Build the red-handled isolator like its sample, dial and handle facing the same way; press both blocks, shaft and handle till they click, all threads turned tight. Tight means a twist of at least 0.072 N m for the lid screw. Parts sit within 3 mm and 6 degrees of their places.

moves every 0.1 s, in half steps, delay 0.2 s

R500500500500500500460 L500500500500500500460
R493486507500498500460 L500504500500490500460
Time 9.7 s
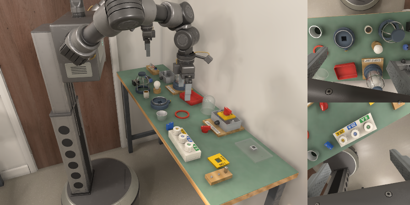C530 R532609459500600500509500400110e482524425 L493604574500600500490500600110e479507630

R482466518500492500460 L500508500500474500460
R468442533500486500460e474454513 L498514502500456500465
R458426542500484500460e464438522 L498520502500442500500
R449410551500482500460e457434526 L498524502500430500500
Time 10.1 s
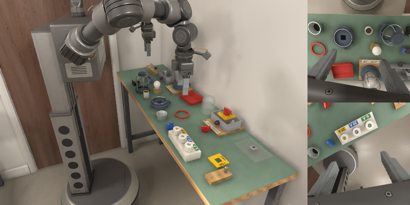C530 R530605462500600500513500401072e481522426 L493605574500600500479500598072e480507630

R444402557500478500500e457438526 L498528502500422500500
R448406553500478500500e459444526 L500528500500418500500
R455416546500482502500e463452526 L500528500500416500500
R464434537500486502500 L500530500500416500500
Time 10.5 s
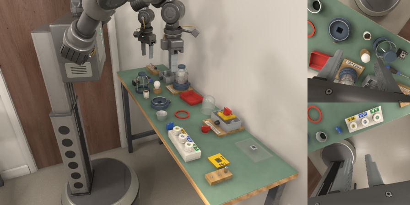C530 R519586472501600500527500404025e473509430 L492611574500600500434500575058e483511629

R473452529500490502500 L500528500500416498500
R482470518500494502500 L502528500500416498500e515520493
L502528498500414500500e515518493
R498498500502498500500 L500530498500416500500e517522496
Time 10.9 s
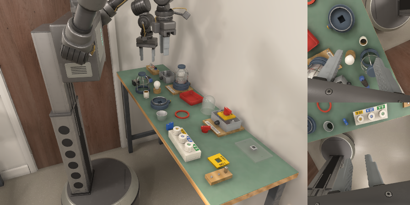C530 R512574479500600500535500406025e466501435 L492617574500600500403500524058e487516628

L500530500500416500500e517522496
L500530500500414500500
L500528500500414500500
L498528502500416500500
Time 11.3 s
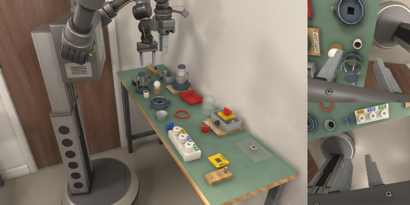C530 R512573479500600500537500407025e465500435 L493623574500600500406500465058e490520627

L500528502500418500500
L500528500500418500500e511520493
L500528498500418498500
L498526498500424498500
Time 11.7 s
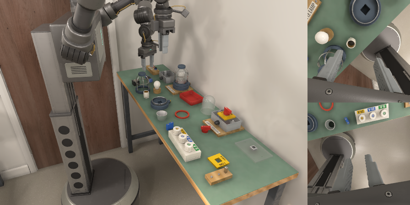C530 R512573479500600500537500407025e465500435 L493629574499600500442500418058e494526627

L498522500500432500500
L500516502500446500500
L500512502500460500500
L500508500500476500500
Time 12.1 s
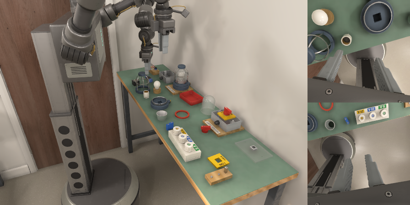C530 R512573479500600500537500407025e465500435 L492634574500600500490500400058e496530625

hold
hold
hold
hold
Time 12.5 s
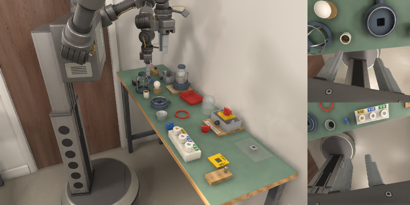C530 R512573479500600500537500407025e465500435 L493635574500600500505500400058e497532625

B500500499
B500500494
B500500485
B500500474
B500500463
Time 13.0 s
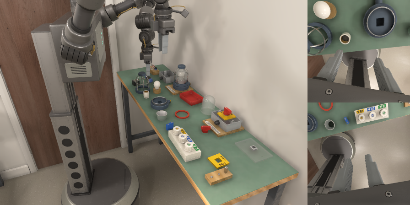C530 R511573478500600500536500407025e465500435 L493635573500600500504500400058e497532625

R498500496 B500500454
L500500496 B500500445
B500500439
B500500432
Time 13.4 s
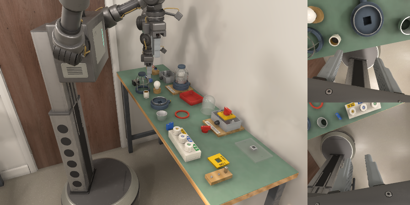C530 R502573466500600500525500403025e453500429 L495635562500600500492500400058e505532615

B500500427
R496498500 B500500422
R496498498500502500500 B500500419
B500500417
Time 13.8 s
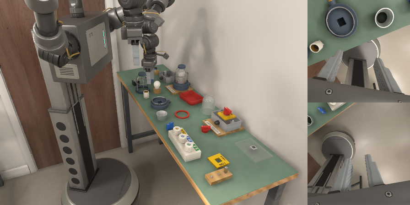C530 R484573447500600500504500400025e429500421 L497635542500600500472500404058e516532593

R498500500 B500500418
B500500418
B500500421
B500500425
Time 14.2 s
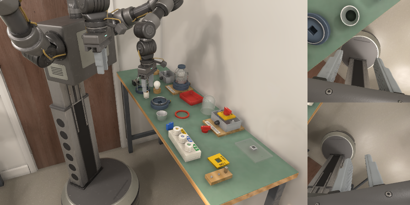C530 R457573429500600500479500402025e398500417 L493635519500600500450500414058e524532564

B500500430
R502500502 B500500436
B500500444
B500500451
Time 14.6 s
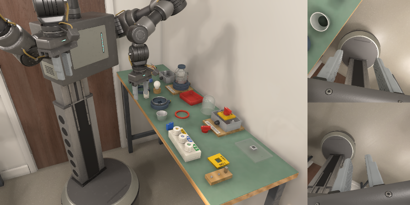C530 R430573419500600500459500409025e369500421 L484635499500600500432500426058e524532535

B500500460
R502498502 B500500471
R504498502 L502500502 B500500481
B500500491
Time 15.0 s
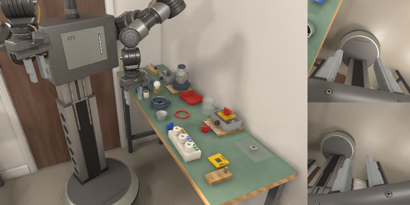C530 R413573416500600500447500415025e351500427 L477635488500600500423500436058e521532517

R506500501500498502500 L504500504 B506500498
R504500500 B519500501
B534500500
B547500500
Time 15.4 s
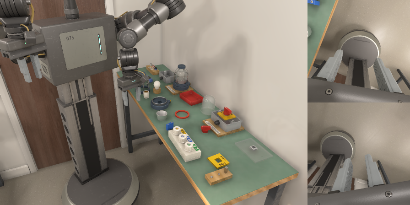C530 R410572416500600500445500416025e348500428 L476635486500600500421500438058e521532512

B556500500
L505504490 B558500500
B557500500
B549500500
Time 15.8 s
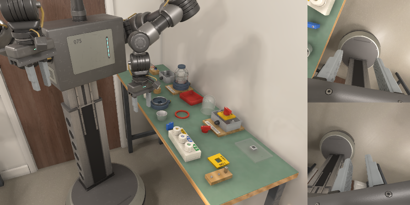C530 R425573399500600500445500416025e360500415 L491635470500600500421500438058e533532499

B539500500
B524500499
B510500500
B500500504
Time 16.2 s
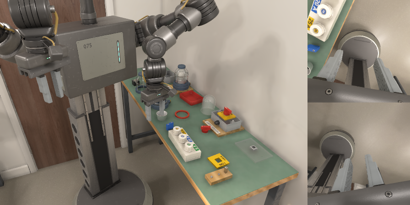C530 R438573384499600500445500416025e374500399 L504636455500600500421500438058e547532483

B498500511
B499500519
B500500526
R509504495500500500500 B501500533
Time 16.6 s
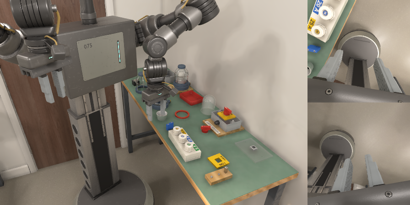C530 R439572385500600500447500415025e377500396 L504635457500600500422500437058e548532483

R506502497 L506502499 B501500539
B500500545
L497498506 B499500551
R499498506 B500500557
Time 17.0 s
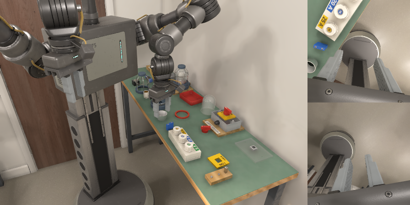C530 R454573386500600500456500410025e388500392 L511635464500600500429500429058e551532494

B500500563
B500500568
B500500571
B500500575
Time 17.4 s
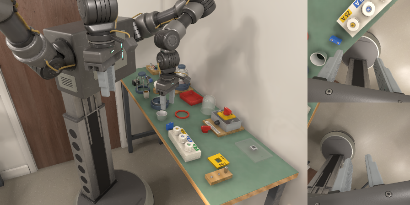C530 R475573393500600500472500404025e408500387 L517635480500600500442500418058e553532514

B500500579
B500500581
R500498502 L500500502 B500500583
B500500585
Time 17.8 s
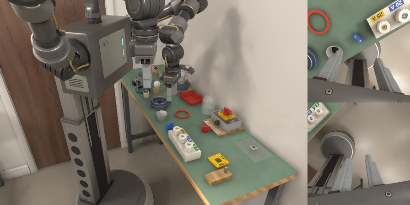C530 R501573407500600500494500400025e437500386 L523635501500600500462500407058e550532542

B500500587
B500500587
B500500586
L498498502 B500500587
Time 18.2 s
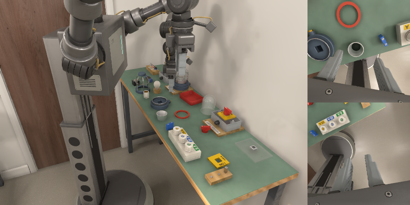C530 R526573428500600500519500402025e468500393 L524635525500600500487500401058e539532572

B500500585
B500500583
B500500581
R498500500 B500500578
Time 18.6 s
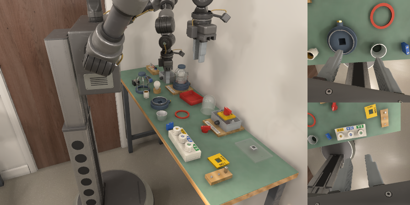C530 R544573456500600500543500410025e498500407 L518635549500600500512500401058e521532598

B500500574
B500500571
L500500498 B500500566
B500500559
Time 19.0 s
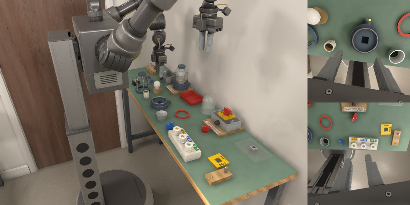C530 R554573484500600500562500422025e520500426 L508635569500600500534500406058e500532617

B500500555
B500500550
B500500543
B500500537
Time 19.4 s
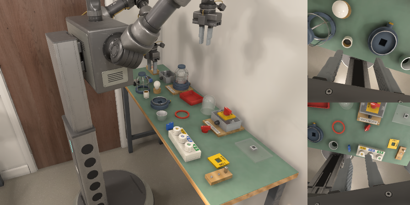C530 R558573506500600500575500434025e535500444 L498635582500600500550500413058e480532628

R500500498 B500500530
R500500496 B500500523
B500500516
R500500496 L502500496 B500500509
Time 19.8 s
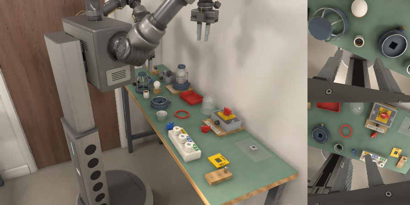C530 R558573520500600500581500442025e542500457 L490635588500600500558500419058e467532634

hold
hold
hold
hold
